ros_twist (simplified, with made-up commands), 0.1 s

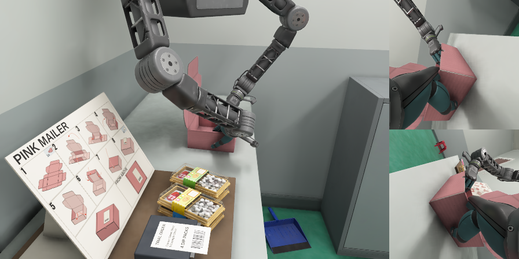R 42 -205 824, 44 38 -81, -49 86 14, 6, tips 12 41 120, 21 61 124, 4 63 125, -13 65 123. L -80 -12 823, 56 21 -80, -51 85 -14, 7, tips 9 -35 122, 21 -56 123, 4 -58 123, -13 -59 122. Base. Camera -717 851 1358, 60 -69 -40, -75 -66 1

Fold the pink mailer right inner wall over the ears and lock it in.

right_twist: {linear: {x: 0.000, y: 0.000, z: 0.000}, angular: {x: 0.00, y: 0.00, z: 0.00}}
right_gripper: {position: 0.009}
right_thumb: {thumb_x: 0.000, thumb_y: 0.000, thumb_z: 0.000}
right_index: {index_x: 0.000, index_y: 0.000, index_z: 0.000}
right_middle: {middle_x: 0.000, middle_y: 0.000, middle_z: 0.000}
right_ring: {ring_x: 0.000, ring_y: 0.000, ring_z: 0.000}
left_twist: {linear: {x: 0.000, y: 0.000, z: 0.000}, angular: {x: 0.00, y: 0.00, z: 0.00}}
left_gripper: {position: 0.013}
left_thumb: {thumb_x: 0.000, thumb_y: 0.000, thumb_z: 0.000}
left_index: {index_x: 0.000, index_y: 0.000, index_z: 0.000}
left_middle: {middle_x: 0.000, middle_y: 0.000, middle_z: 0.000}
left_ring: {ring_x: 0.000, ring_y: 0.000, ring_z: 0.000}
cmd_vel: {linear: {x: 0.000, y: 0.000}, angular: {z: 0.00}}
